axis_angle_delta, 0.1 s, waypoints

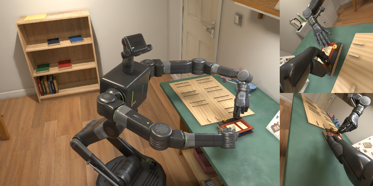R 613 14 -6, -1 23 -97, -10 97 23, 30, tips 55 104 74, 26 143 96, 4 153 102, -18 145 97, -40 123 85. L 623 221 60, 0 -1 -100, -14 99 -1, 12, tips 16 -32 124, 24 -59 125, 6 -59 124, -10 -43 56, -22 -42 51. Base. Camera 758 -1066 955, -44 74 -51, 88 48 -6

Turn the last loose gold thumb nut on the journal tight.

right position: -0.1 -0.3 -1.1; rotation: -1.00 0.02 0.01 3.8; gripper: 1.4; thumb: 0.0 0.0 0.0; index: 0.0 0.0 0.0; middle: 0.0 -2.2 1.9; ring: 0.0 0.0 0.0; little: 0.0 0.0 0.0
left position: 0.1 0.0 -0.1; rotation: 0.92 0.39 0.09 0.5; gripper: 1.4; thumb: 0.0 0.1 0.0; index: 0.0 -0.2 0.0; middle: 0.0 -0.1 0.0; ring: 0.0 0.0 0.0; little: 0.1 0.1 0.1
base: 0.0 0.0 -0.1
